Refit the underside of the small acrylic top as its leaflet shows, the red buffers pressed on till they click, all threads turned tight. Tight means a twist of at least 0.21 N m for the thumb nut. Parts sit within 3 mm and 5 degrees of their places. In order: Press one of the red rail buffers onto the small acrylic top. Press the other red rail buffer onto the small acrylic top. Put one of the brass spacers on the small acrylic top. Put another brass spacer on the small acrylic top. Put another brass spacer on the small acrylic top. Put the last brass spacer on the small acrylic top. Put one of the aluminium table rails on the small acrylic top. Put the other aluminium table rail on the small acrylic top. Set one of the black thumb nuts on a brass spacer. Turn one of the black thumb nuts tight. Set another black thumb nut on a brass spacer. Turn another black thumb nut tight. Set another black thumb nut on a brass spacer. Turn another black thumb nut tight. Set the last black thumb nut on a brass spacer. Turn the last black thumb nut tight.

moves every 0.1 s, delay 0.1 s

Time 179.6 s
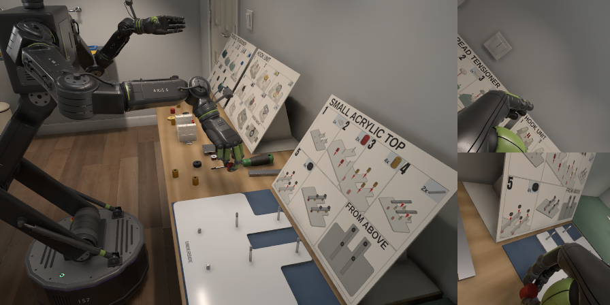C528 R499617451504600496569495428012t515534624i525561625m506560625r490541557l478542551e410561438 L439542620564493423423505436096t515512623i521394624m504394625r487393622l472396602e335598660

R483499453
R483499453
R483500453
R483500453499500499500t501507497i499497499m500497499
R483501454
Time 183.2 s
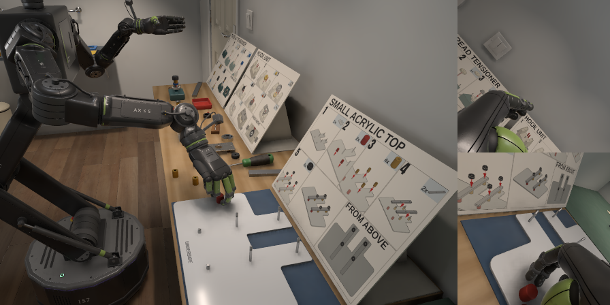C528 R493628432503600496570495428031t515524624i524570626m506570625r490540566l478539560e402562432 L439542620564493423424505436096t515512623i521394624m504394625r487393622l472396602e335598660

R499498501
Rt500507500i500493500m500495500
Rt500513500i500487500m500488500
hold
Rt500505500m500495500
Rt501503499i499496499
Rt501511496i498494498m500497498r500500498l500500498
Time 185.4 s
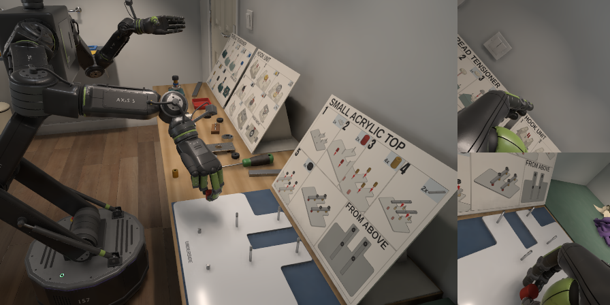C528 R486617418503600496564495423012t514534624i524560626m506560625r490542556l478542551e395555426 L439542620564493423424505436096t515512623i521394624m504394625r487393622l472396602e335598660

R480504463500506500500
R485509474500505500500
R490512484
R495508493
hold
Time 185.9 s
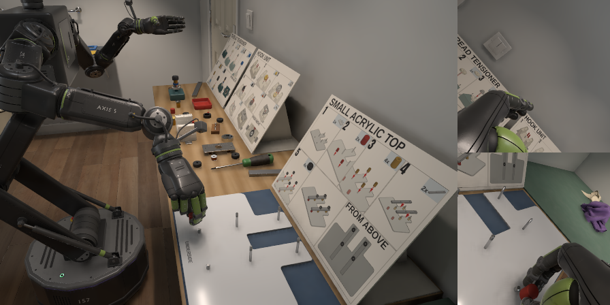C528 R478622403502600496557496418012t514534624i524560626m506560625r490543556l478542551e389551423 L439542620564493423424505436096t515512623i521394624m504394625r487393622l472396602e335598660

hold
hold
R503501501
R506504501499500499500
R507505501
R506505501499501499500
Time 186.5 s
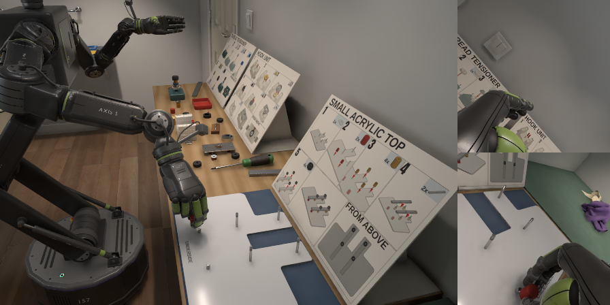C528 R479623403503600496557495418012t514534624i524560626m506560625r490543556l478542551e390553424 L439542620564493423424505436096t515512623i521394624m504394625r487393622l472396602e335598660

R504505500
R501504498
R499503499
R499503501
hold
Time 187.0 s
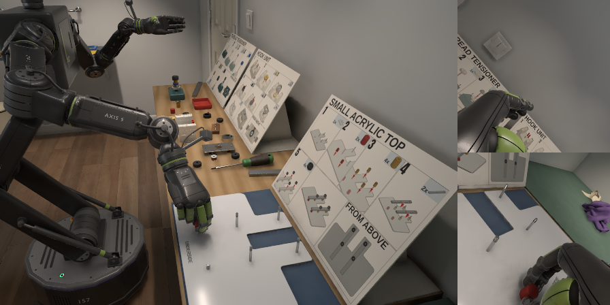C528 R481626402504600495556494417012t514534624i524560626m506560625r490543556l478542551e393555425 L439542620564493423424505436096t515512623i521394624m504394625r487393622l472396602e335598660

hold
hold
R499501501t504525490i497484494m500488494r500500501
R499505501t505532486i496481492m499484492
R499506501
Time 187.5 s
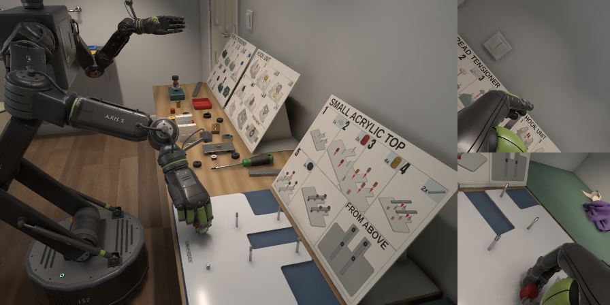C528 R482627402504600495556494417011t514534624i524560626m506560625r490543556l478542551e393556425 L439542620564493423424505436096t515512623i521394624m504394625r487393622l472396602e335598660

R498507501t505532485e502499501
R498509501500500500500t505532485m501486493r500500499
R498511501
R499512501
R499511501
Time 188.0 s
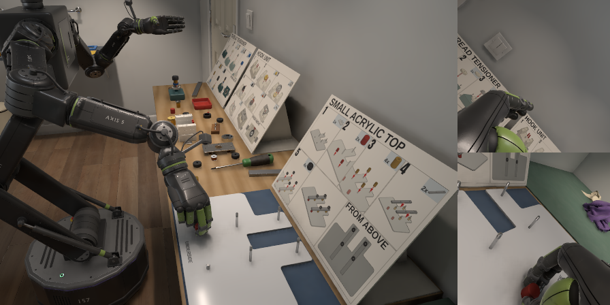C528 R481628402505600494556492417010t515535624i523559626m505560624r490543556l478542551e393555425 L439542620564493423424505436096t515512623i521394624m504394625r487393622l472396602e335598660

hold
hold
R499506501
R499502501
R499498501
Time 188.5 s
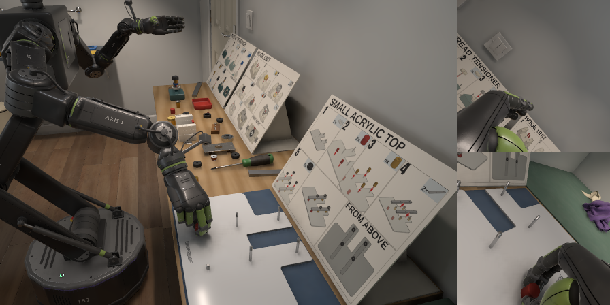C528 R481628402505600494556493417010t515535624i523560626m506560625r490543556l478541551e393555425 L439542620564493423424505436096t515512623i521394624m504394625r487393622l472396602e335598660

R499495501
R499494501
hold
hold
Rt502517494i499490497m500492497
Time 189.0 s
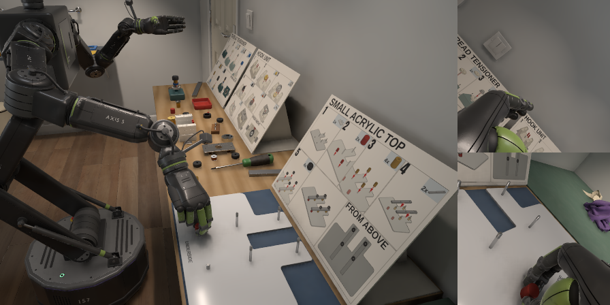C528 R481628403504600495556494418010t515535624i524560626m506560625r490543556l478541551e393555425 L439542620564493423424505436096t515512623i521394624m504394625r487393622l472396602e335598660

Rt500499500i499500500m500499500
Rt500498500i499502500m500502500
Rt500496500i499504500m500504500
Rt500494500i500507499m500507499r500499502l500499501
Rt501494500r500497503l500498505
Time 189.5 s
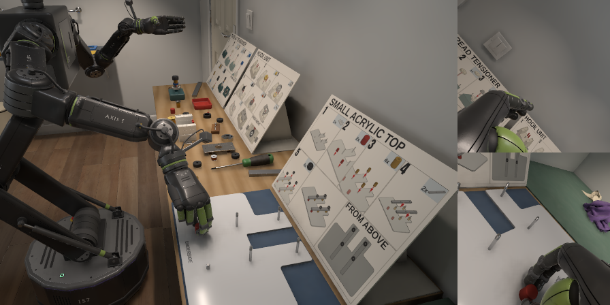C528 R481627402504600495556493418017t514531624i523563626m506563625r490543556l478541551e393555425 L439542620564493423424505436096t515512623i521394624m504394625r487393622l472396602e335598660

Rt501496500i500503499m501502500r500498506l500499504
Rr500499504l500499503
Ri500499500l501499504
Rr500500502l501499504
Rr500500502l501500504
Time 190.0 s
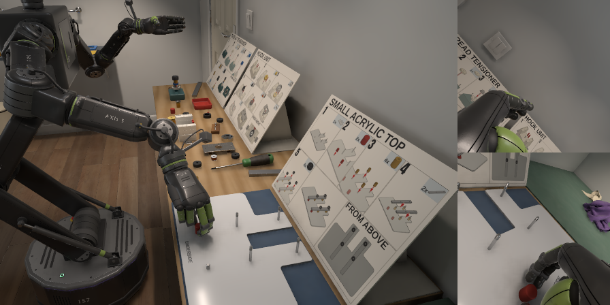C528 R481627402504600495556494417026t515526624i524567625m507567625r490541562l478539557e393555425 L439542620564493423423505436096t515512623i521394624m504394625r487393622l472396602e335598660

Rr500500502
Rr500500502
R499490501500499500500t500497500i500503500m500503500r500500502
R499474503500498500500r500500502
R499463512500496500500
R499460526500492500500
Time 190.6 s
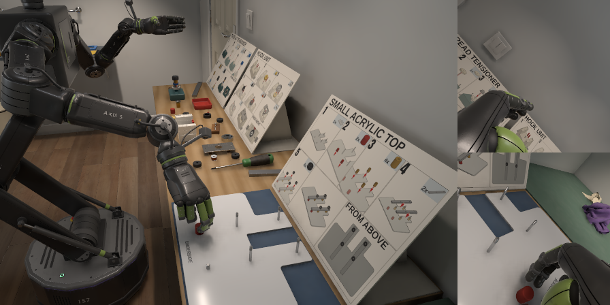C528 R481623403504600495557494418030t515524624i524569625m507569625r490541565l479539560e392553424 L439542620564493423424505436096t515512623i521394624m504394625r487393622l472396602e335598660

R499467538500489500500
R499478547500487500500
R499488552500484500500
R499494553500482500500
R498497552500482500500
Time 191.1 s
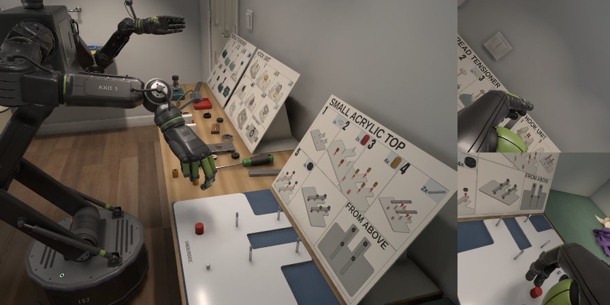C528 R481608424505600496574493433031t515523624i524570625m507570625r490541566l479539560e388548422 L439542620564493423424505436096t515512623i521394624m504394625r487393622l472396602e335598660

R497499552500482500500
R496499551500481500500
R494499551501481500500
R493498551501481500500
R492498551500481500500
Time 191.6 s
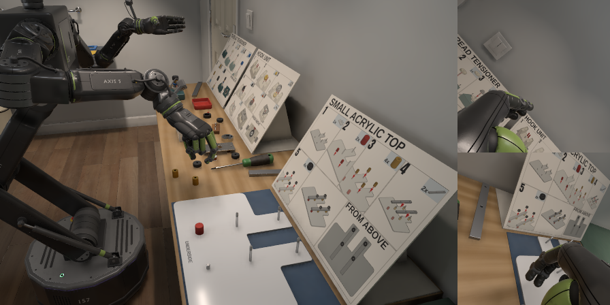C528 R479608452506600498592493462031t515523624i524570625m507570625r490541566l479539560e389549423 L439542620564493423424505436096t515512623i521394624m504394625r487393622l472396602e335598660

R491499551500481500500
R490499550500482500500
R489499550500482500500e512505506
R489498549500481500500e513505507
R488498550501481500500
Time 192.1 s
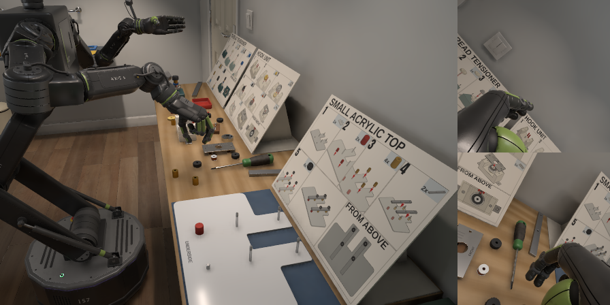C528 R475608480506600500600494497031t515523624i524570625m507570625r490541566l479539560e394553426 L439542620564493423424505436096t515512623i521394624m504394625r487393622l472396602e335598660

R487500549500482500500
R487499549500481500500
R488499550500481500500
R488499550500482500500
R488499549500482500500
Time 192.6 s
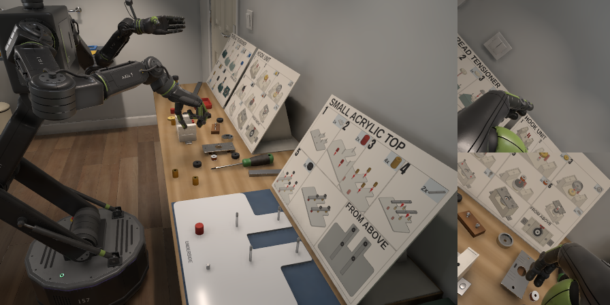C528 R468608507506600502594494532031t515523624i524570625m507570625r490541566l479539560e404559432 L439542620564493423424505436096t515512623i521394624m504394625r487393622l472396602e335598660

R488498549500481500500
R487499549501481500500
R487499548501482500500e522507525
R486498548500482500500
R485498548500482500500
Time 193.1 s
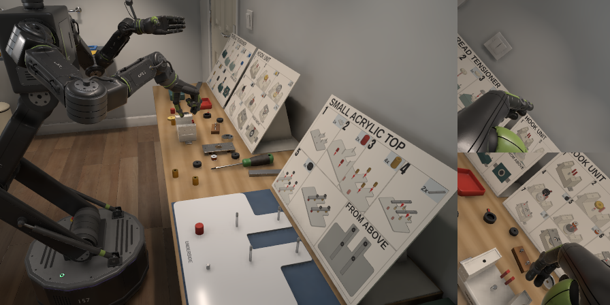C528 R462608535504600504577494563031t515523624i524570625m507570625r490541566l479539560e416566445 L439542620564493423424505436096t515512623i521394624m504394625r487393622l472396602e335598660

R483499549500481500500
R482499547501481500500
R481499547501482500500
R480498547500482500500
R479498546500481500500
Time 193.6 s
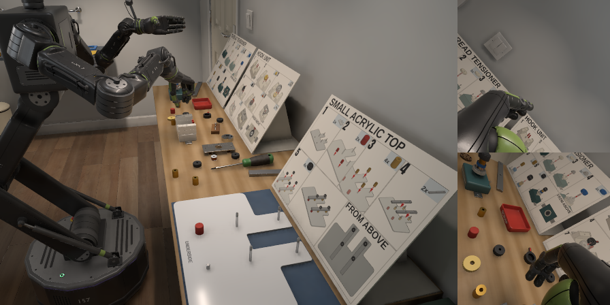C528 R453608561502600505551495586031t515523624i524570625m507570625r490541566l479539560e426570463 L439542620564493423424505436096t515512623i521394624m504394625r487393622l472396602e335598660

R477499547501482500500e513501539
R476501547501484500500e511500541
R476505546500486499500
R478511545501488499500
R482518536501491500500
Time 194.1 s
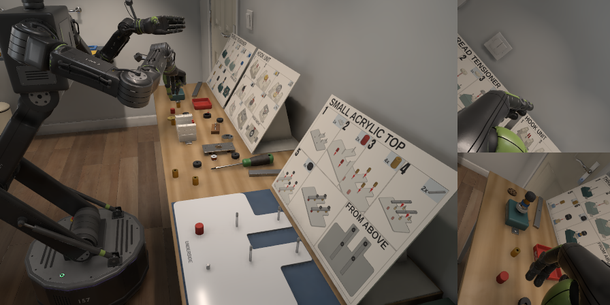C528 R440609587501600504520495598031t515523624i524570625m507570625r490541566l479539560e433571486 L439542620564493423424505436096t515512623i521394624m504394625r487393622l472396602e335598660

R490525519500495500500
R496521507501497500500
R498510500501499500500
hold
hold
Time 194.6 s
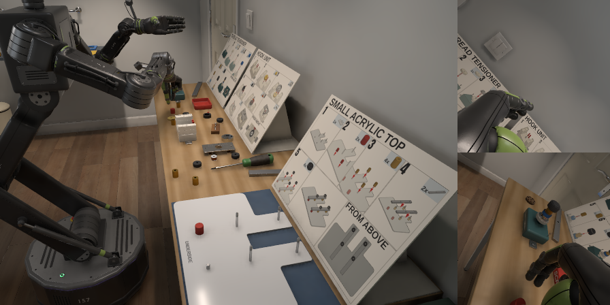C528 R435619598500600505510495599031t515523624i524570625m507570625r490541566l479539560e431576496 L439542620564493423424505436096t515512623i521394624m504394625r487393622l472396602e335598660

hold
hold
hold
R500499497
hold
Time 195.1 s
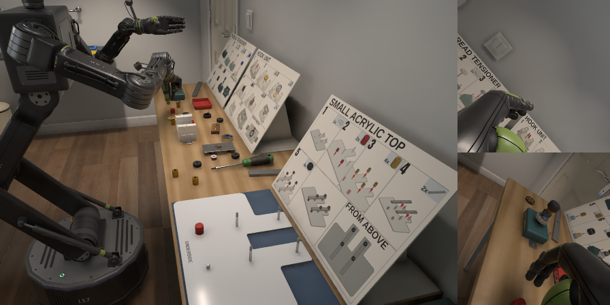C528 R435619598501600505511495599031t515523624i524570625m507570625r490541566l479539560e431576496 L439542620564493423424505436096t515512623i521394624m504394625r487393622l472396602e335598660

R500499498
hold
hold
R503506497
R506513496
R504517496
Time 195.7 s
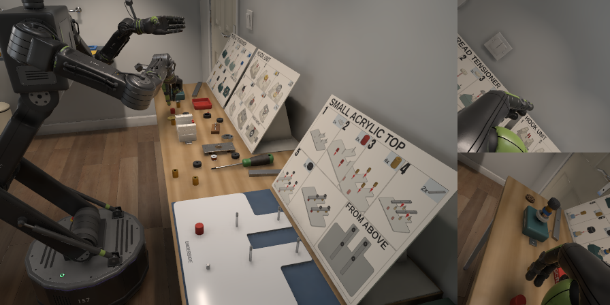C528 R437622597501600505511495599031t515523624i524570625m507570625r490541566l479539560e431577495 L439542620564493423424505436096t515512623i521394624m504394625r487393622l472396602e335598660

R502517498
R500516500
R499513500
R499507499
R499502499
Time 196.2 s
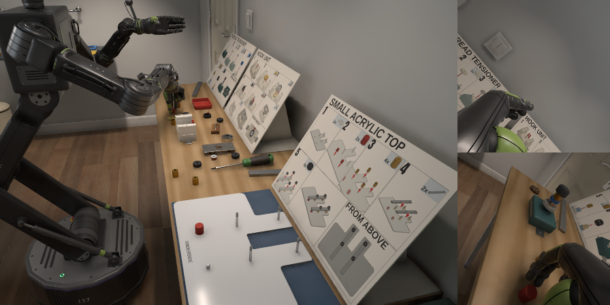C528 R437630597500600505510495599031t515523624i524570625m507570625r490541566l479539560e429581495 L439542620564493423424505436096t515512623i521394624m504394625r487393622l472396602e335598660

hold
hold
Rt500506500i500494500m500494500
Rt500512500i500488500m500488500
Ri500488500m500488500
Rt500508500i500494500m500495500
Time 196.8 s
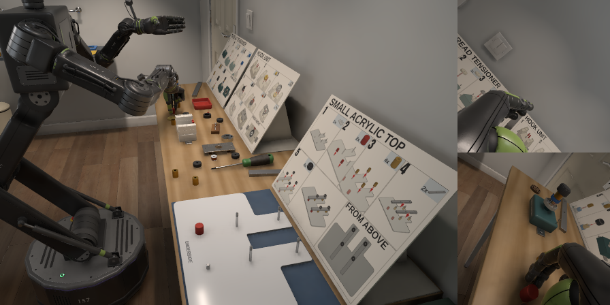C528 R437631597501600505510495599021t515528624i524565626m507564625r490541566l479539560e429581495 L439542620564493423424505436096t515512623i521394624m504394625r487393622l472396602e335598660

Rt500501499i500499499m500498499
Rt501508497i499497498m499496497r500500498l500500498
Rt501513495i498494497m499493496r500500497
Rt501511497i499496499m499495498l501500497
Ri499495499m500494498r500500497
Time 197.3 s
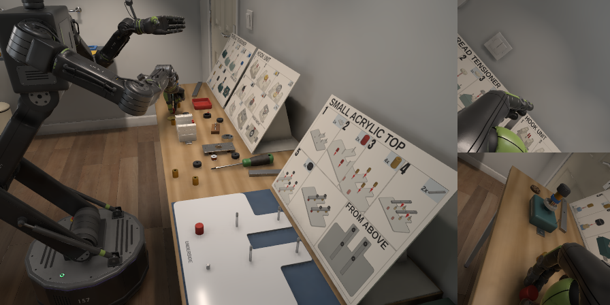C528 R437630597501600505510495599013t515532624i524559625m506560625r490541564l479539558e429581495 L439542620564493423424505436096t515512623i521394624m504394625r487393622l472396602e335598660

Rr500500497l501501497
hold
Rr500500497l500500498
Rt500511497l500500498
R500497499r500501497l500500498
R500486499
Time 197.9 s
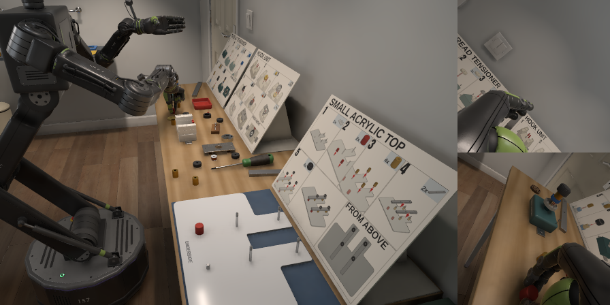C528 R437631597501600505510495599013t515532624i523559625m506560625r490540559l479540554e429581495 L439542620564493423424505436096t515512623i521394624m504394625r487393622l472396602e335598660

R499473497l500501498
R500463491r499501498
R502460484e509478486
R504465474500499500500r499501499l500501499
R505474467r500501499
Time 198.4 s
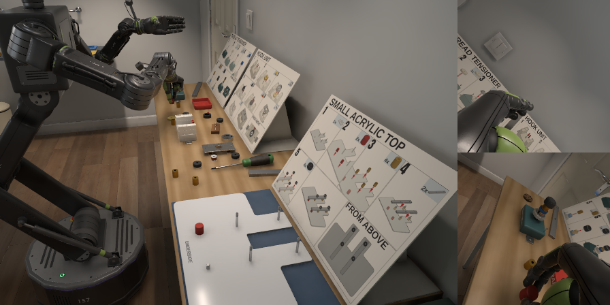C528 R438616594501600505511494599013t515532624i523559625m506560625r490542556l479541551e432574492 L439542620564493423424505436096t515512623i521394624m504394625r487393622l472396602e335598660

R505483468t501513496i499494498m500493497
R503490474t501515495i499493498m499492497
R502495485t501513496i499494498m499493497
Rt500510497i499496499m500494498
hold
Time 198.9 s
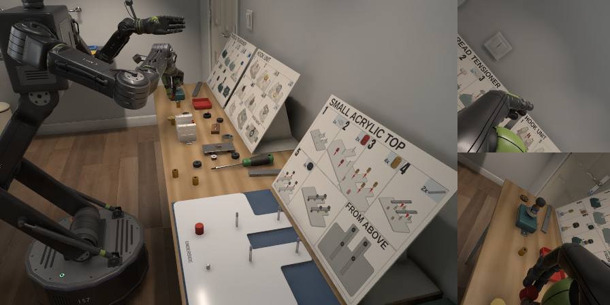C528 R440608580501600506510494599012t515533624i524559625m506560625r490543556l478542551e432570479 L439542620564493423424505436096t515512623i521394624m504394625r487393622l472396602e335598660

R499499499
hold
B500495500
B501485500
B502474500
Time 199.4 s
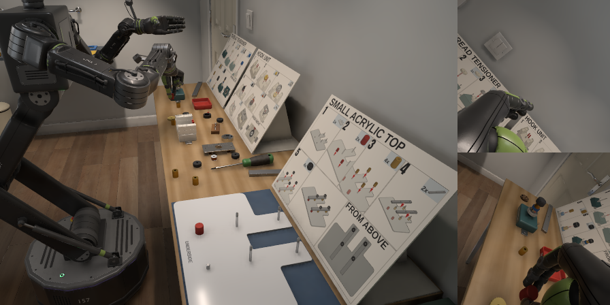C528 R441608579500600505510495599013t515532624i523559626m507560626r490543556l478542551e432570478 L439542620564493423424505436096t515512623i521394624m504394625r487393622l472396602e335598659

B502465500
B502456500
B503448500
B503442500
B503438500
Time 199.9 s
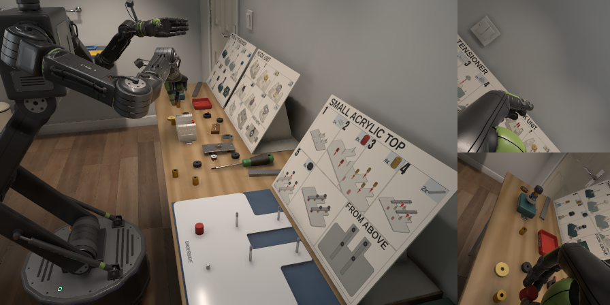C528 R447608559500600505510495599013t515532624i523559626m507560626r490543556l478542551e438570458 L445542600564493423423505436096t515512623i521394624m504394625r487393622l472396602e342598639

B504436500
R499499500 B504434500
B504435500
B503438500
B503442500
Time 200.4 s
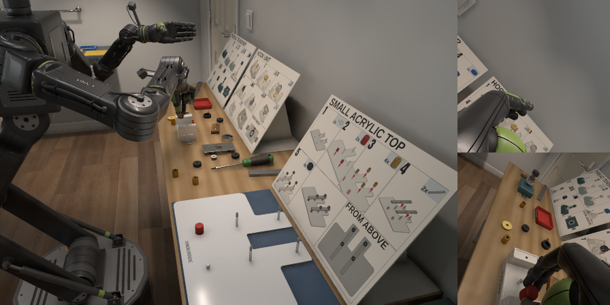C528 R458608525500600505510495599013t515532624i523559626m507560626r490543556l478542551e449570425 L456542566564493423424505436096t515512623i521394624m504394625r487393622l472396602e352598605

B503447500
B503455500
B502464500
B501473500
B501483500
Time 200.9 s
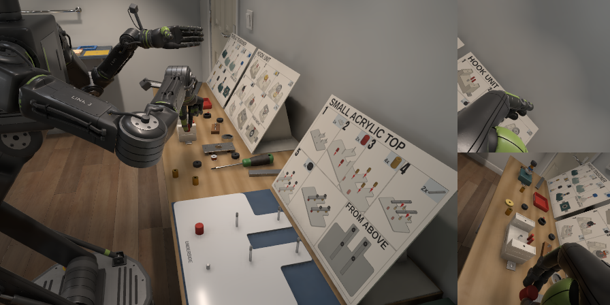C528 R466608499500600506510494599013t515532624i523559626m507560626r490543556l478542551e457570399 L464542539564494423424505436096t515512623i521394624m504394625r487393622l472396602e360598580

hold
hold
hold
hold
hold
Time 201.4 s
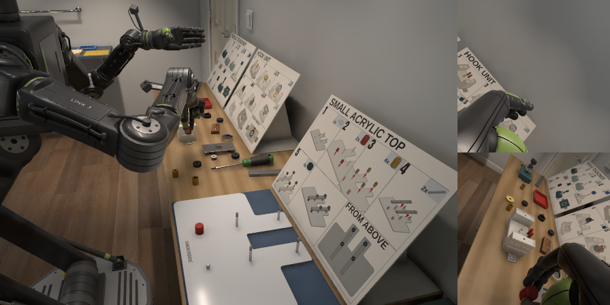C528 R467608496500600505510495599013t515532624i523559626m507560626r490543556l478542551e458570395 L465542537564493423424505436096t515512623i521394624m504394625r487393622l472396602e361598575

Rm499493496
hold
hold
hold
R502500483
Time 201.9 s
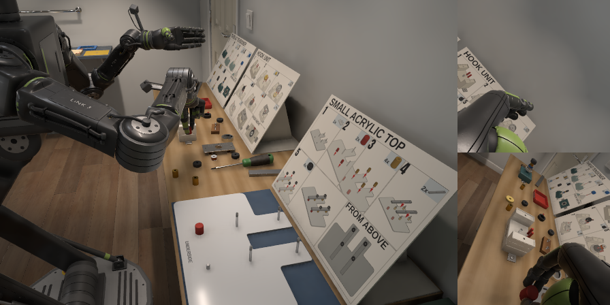C528 R467608496500600505510495599013t515532624i523559625m506560625r490543556l478542551e458570395 L465542536564493423424505436096t515512623i521394624m504394625r487393622l472396602e361598575

R505501465
R507502452
R509503446
R509504445t500511497m500494498
R509503446t500513496i499494498m500493497
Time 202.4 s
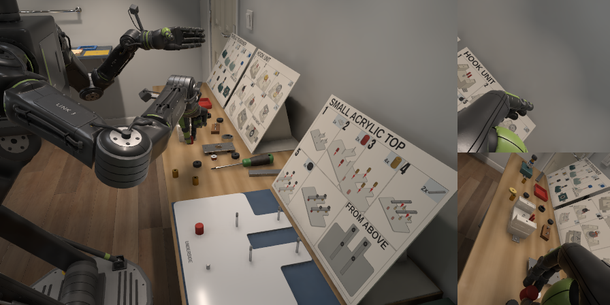C528 R470609477500600506510494599013t515532624i523559625m506560625r490543556l478542551e452569377 L465542536564493423423505436096t515512623i521394624m504394625r487393622l472396602e361598575

R508503445t500511497i500495498m500494498
R509503445499500499500t500510497i500496498e474485463
R509503445t500511497
R509503446t500510497
R509504445t501510497
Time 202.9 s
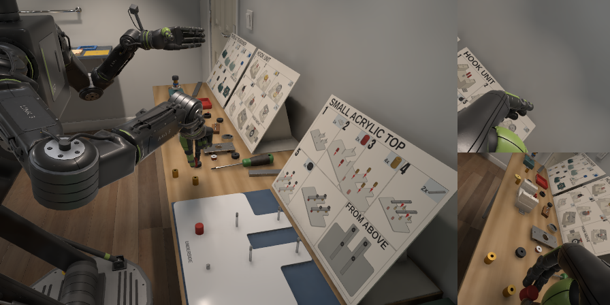C528 R475611447501600505510495599012t514532624i524559625m506560625r490543556l478542551e438562356 L465542536564493423424505436096t515512623i521394624m504394625r487393622l472396602e361597575

R509504445
R508503446
R508503446
R508503447
R509503446
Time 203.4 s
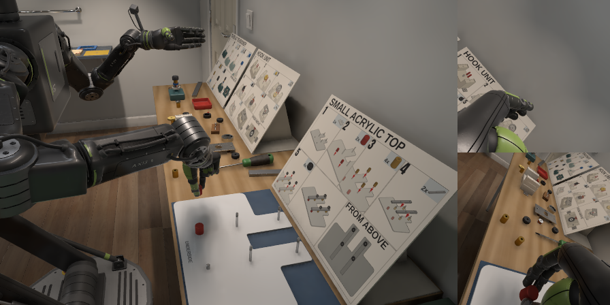C528 R480614417501600506510494599013t515532624i524559625m506560625r490543556l478542551e424556344 L465542536564493423424505436096t515512623i521394624m504394625r487393622l472396602e361597575

R509503446
R508504446
R508506447
R508507450
R506511461t501511497m500493497
